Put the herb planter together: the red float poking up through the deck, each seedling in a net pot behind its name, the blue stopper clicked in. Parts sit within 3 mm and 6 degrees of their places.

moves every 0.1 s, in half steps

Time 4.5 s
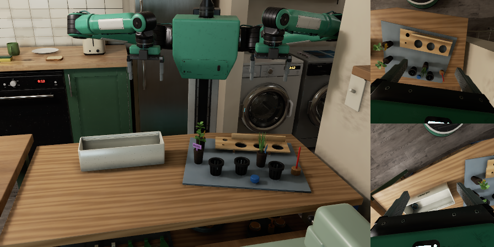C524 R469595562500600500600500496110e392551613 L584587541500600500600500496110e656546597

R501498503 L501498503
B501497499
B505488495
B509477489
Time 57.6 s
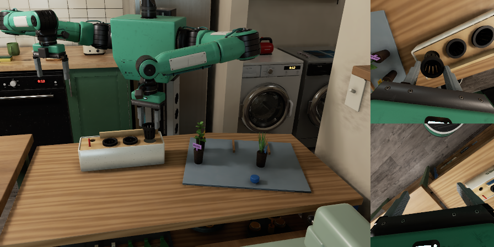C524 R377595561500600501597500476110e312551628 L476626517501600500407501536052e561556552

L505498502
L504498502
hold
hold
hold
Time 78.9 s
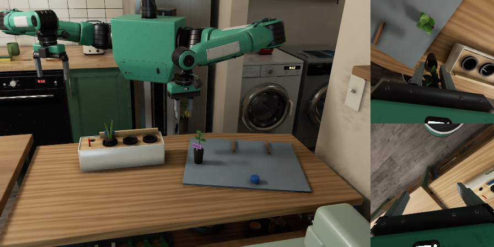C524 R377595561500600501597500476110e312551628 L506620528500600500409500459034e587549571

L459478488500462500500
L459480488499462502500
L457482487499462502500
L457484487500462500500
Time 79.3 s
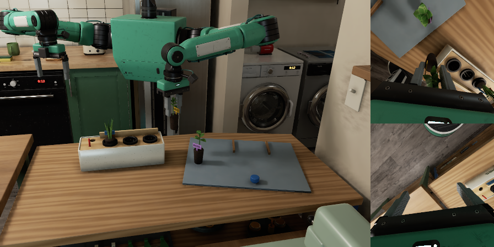C524 R377595561500600501597500476110e312551628 L496616525500600500425500434034e580545566

L456484486500462500500
L455484488500464500500
L457484489500464500500e453480477
L457484487500462500500e454478479
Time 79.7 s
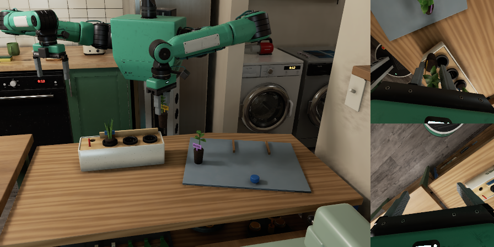C524 R377595561500600501597500476110e312551628 L486613522500600500447500415034e570542561

L457484487499462502500
L457486487499464502500
L457488487500464500500
L455490488500462500500
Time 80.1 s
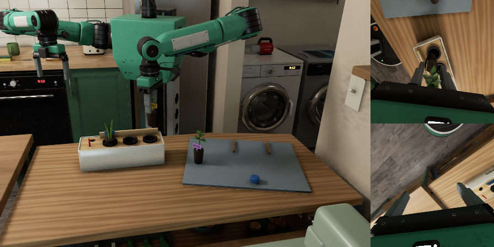C524 R377595561500600501597500476110e312551628 L477610518500600500473500404034e561538557

L455492488500462500500
L456494486500462500500
L456498486500462500500
L457504487497464501500
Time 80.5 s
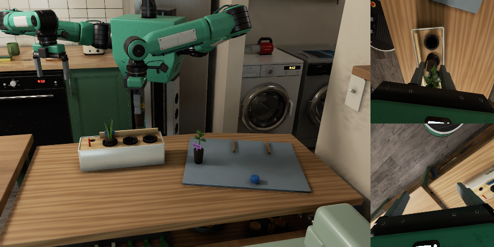C524 R377595561500600501597500476110e312551628 L467610515500600501502501400034e550536553

L459512488497464501500
L463520490500464500500
L475536493500476500500e460510486
L486544496500488500500e473516488
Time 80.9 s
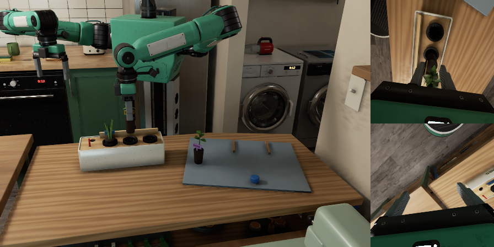C524 R377595561500600501597500476110e312551628 L460616513501600500523500403034e542537551

L496528500e486514492
Le495508496
L503500503
hold
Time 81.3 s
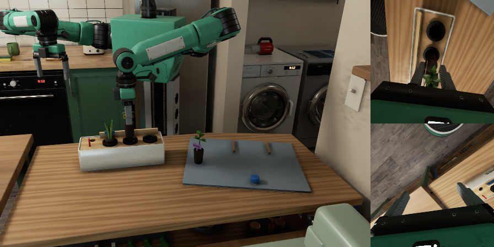C524 R377595562500600500597500476110e312551628 L459619512500600500524500403034e540538550

L502498501
hold
hold
L504498502
hold
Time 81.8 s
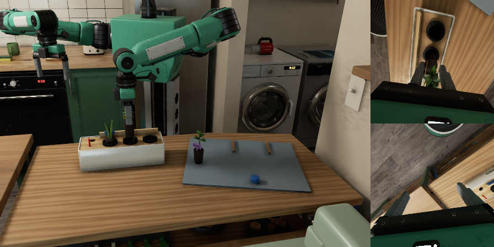C524 R377595561500600501597500476110e312551628 L459619512500600500524500403034e540538550

hold
hold
L502522501
L501548503e486516492
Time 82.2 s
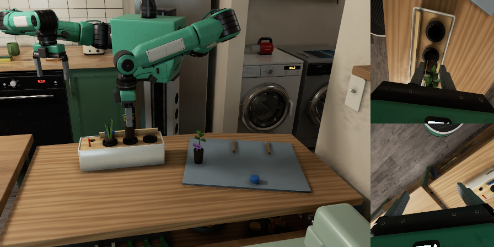C524 R377595562500600500597500476110e312551628 L459622512501600500524500403034e540539549

L501554503e484518491
L499546502e485512493
L501536503e487510494
L501522503e491508496
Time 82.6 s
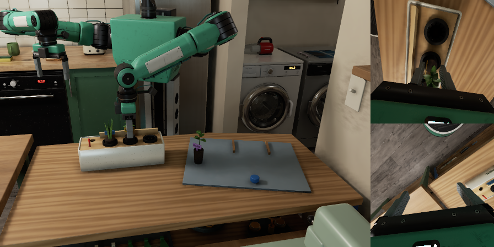C524 R377595561500600501597500476110e312551628 L459632512501600500524500403034e538542548

L502510501e495506498
L502502501
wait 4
L503498503
hold
L501498503
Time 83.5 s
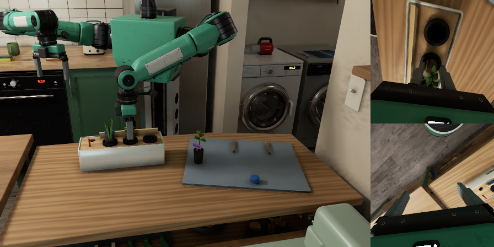C524 R377595561500600501597500476110e312551628 L459633512500600500524500403034e537542548

hold
hold
L501498503500500500524
hold
hold
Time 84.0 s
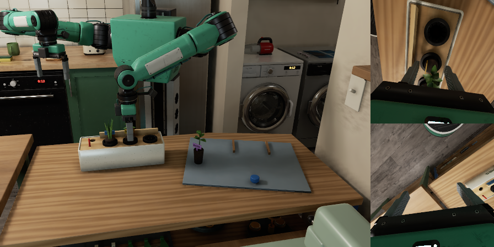C524 R377595561500600501597500476110e312551628 L459633512501600500524500403058e537542548

hold
L502494501
L502466501
L505434502500502500500
L519418502499510502500
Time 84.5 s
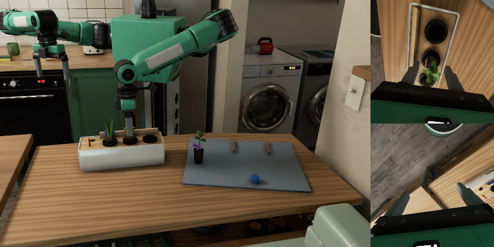C524 R377595561500600501597500476110e312551628 L459626512501600500523500403058e538539549

L539420502499518502500
L567446502500528500500e558484522
L590476501501534498500e571498523
L601494500500536500500e579510525
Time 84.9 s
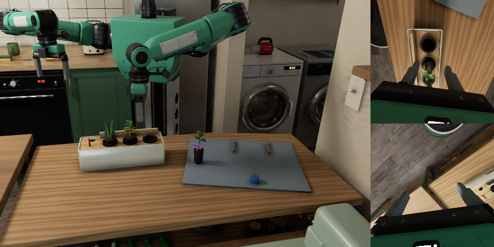C524 R377595562500600500597500476110e312551628 L473614512500600500504500400058e552535555

L601498500500536500500
L600498502500536500500
L600500502500536500500
L600502502501534498500
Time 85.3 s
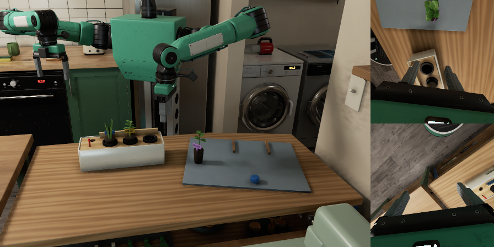C524 R377595561500600501597500476110e312551628 L495614512499600500476500403058e571539562

L600506502501534498500
L598510501500536500500e561524539
L591518502500534500500
L567532502500526500500
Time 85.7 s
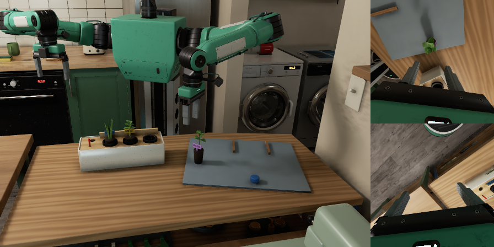C524 R377595561500600501597500476110e312551628 L516617512499600500452500412058e586544571

L544542500500518500500e526544510
L520528500e512538499
Le500514496
hold
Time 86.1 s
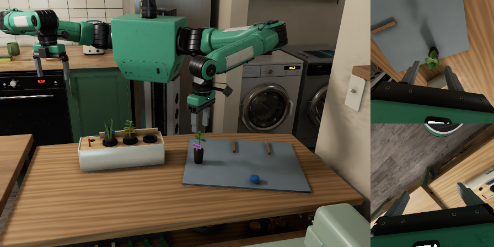C524 R377595561500600501597500476110e312551628 L522623512499600501445500416058e590551573

L498496504
hold
hold
hold
hold
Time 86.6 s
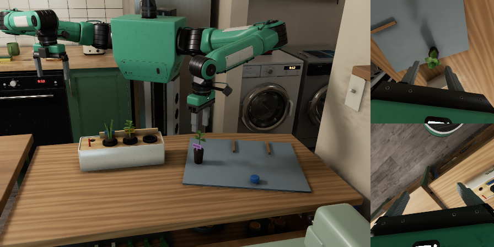C524 R377595561500600501597500476110e312551628 L522623512499600501445500416058e590551573

hold
L497526501498502499506
L497558501
L498578499
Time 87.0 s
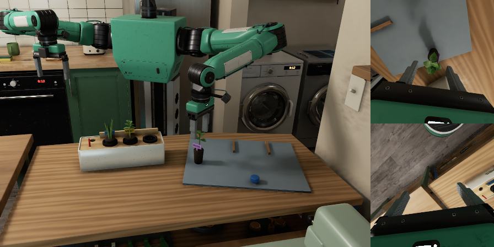C524 R377595562500600501597500476110e312551628 L521632512500600500445500417064e589553572

L500582500499500497500
L499570502
L498550504e487512485
L500524504
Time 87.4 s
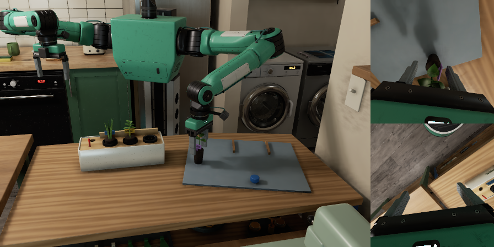C524 R377595561500600501597500476110e312551628 L522646512501600500444501417064e587557569

L501506503
hold
L499498502
L499498502499500502476
hold
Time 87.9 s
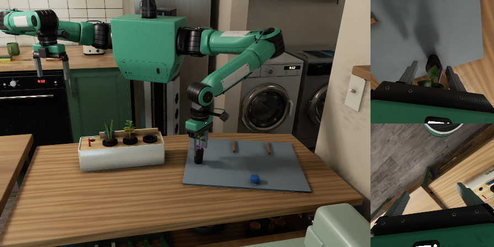C524 R377595561500600501597500476110e312551628 L522646512501600500444500417064e587558569

hold
hold
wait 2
L499498502500500500497
hold
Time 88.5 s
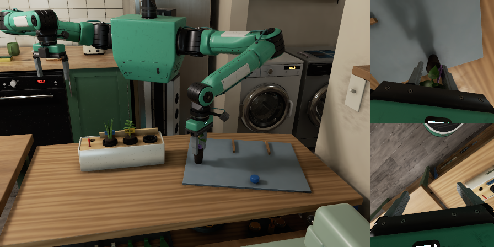C524 R377595561500600501597500476110e312551628 L522646512500600500445500417040e587558569

hold
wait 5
L499494502
L497472503500502500500
L497450503500506500500
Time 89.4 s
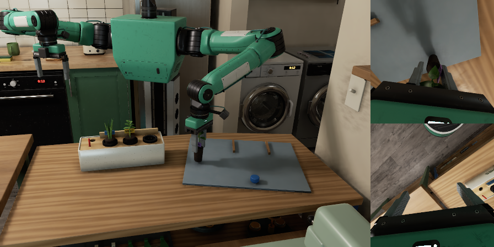C524 R377595561500600501597500476110e312551628 L521642512500600500443500417039e587557569

L494450504500518500500
L489462504500532500500
L485470504500538500500
L483472503500538500500
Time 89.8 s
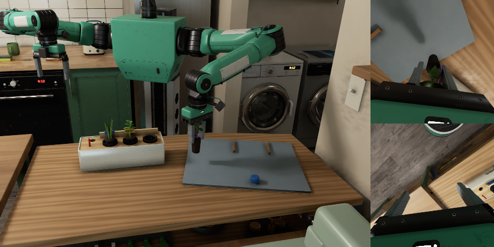C524 R377595561500600501597500476110e312551628 L519635512500600500426500433039e588555570

L482472505500538500500
L480474504500538500500e488486492
L478476505500538500500e482486487
L476478504500540500500e483490488
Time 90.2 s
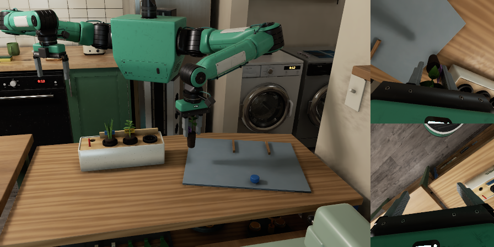C524 R377595561500600501597500476110e312551628 L514629513500600500410500457039e586552569

L475480506500540500500
L475480506498538499500
L473482505498538499500
L473482505500538500500
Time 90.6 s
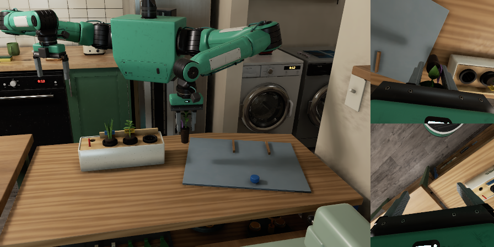C524 R377595561500600501597500476110e312551628 L508626513500600499401500486039e583551567

L473484505500538500500
L473486505500538500500
L471486506500538500500
L471486506500538500500e478490486
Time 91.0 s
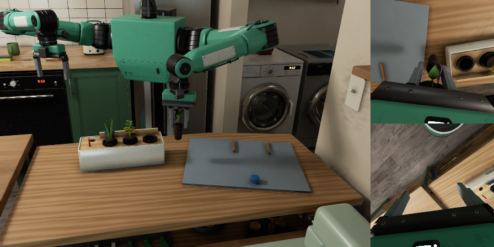C524 R377595561500600501597500476110e312551628 L502623514500600500401500515039e579550564

L473486507500540500500e478492486
L473486505500540500500e478494486
L472488505500538500500e478496486
L471486506500538500500e478496486
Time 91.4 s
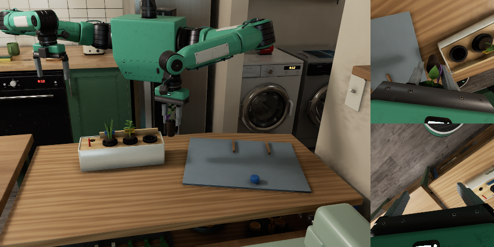C524 R377595561500600501597500476110e312551628 L496620515500600500410500544039e575548562

L471488506500538500500e478498486
L472488505500538500500e476500485
L473488505500538500500e477496487
L473490507499538502500
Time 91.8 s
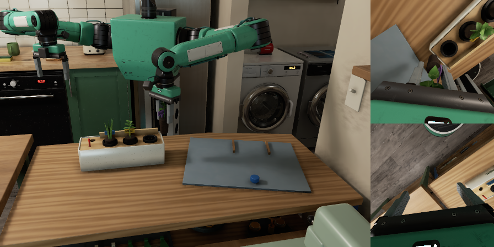C524 R377595561500600501597500476110e312551628 L490618515500600500427500568039e571547559

L471490506499538502500
L471490506500538500500
L471492506500538500500
L469496506500538500500
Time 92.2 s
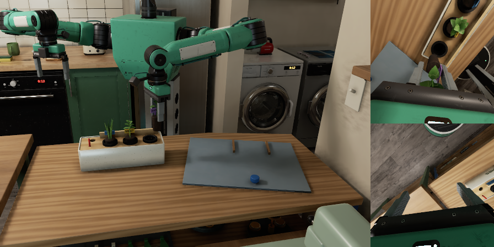C524 R377595561500600501597500476110e312551628 L483617516500600500450500587039e567547557

L472498505500538500500
L471504506500538500500
L478518505500528500500
L485528504500518500500
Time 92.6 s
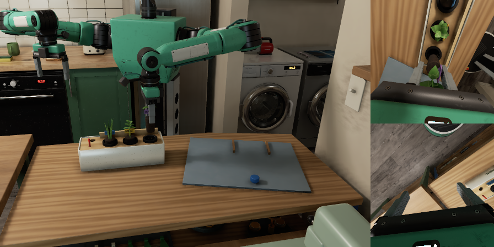C524 R377595561500600501597500476110e312551628 L477620517500600500472500596039e562549554

L492520503500510500500
hold
hold
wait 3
L504498502
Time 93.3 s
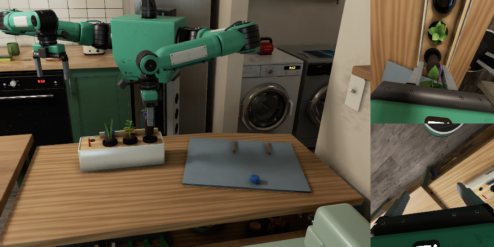C524 R377595561500600501597500476110e312551628 L477621517500600500475500597039e561550553

hold
hold
hold
L500524500e494506495
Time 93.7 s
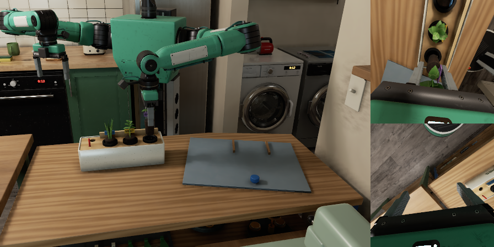C524 R377595561500600501597500476110e312551628 L477621517500600500475500597039e561550553

L501550498e491518491
L500556500500502500500e493526490
L501548503e491522491
L501534503
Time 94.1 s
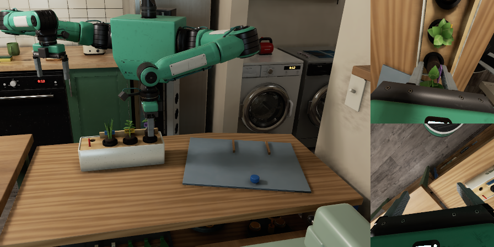C524 R377595561500600501597500476110e312551628 L477633517500600500476500597039e560554552

L501524503
L499512502
hold
hold
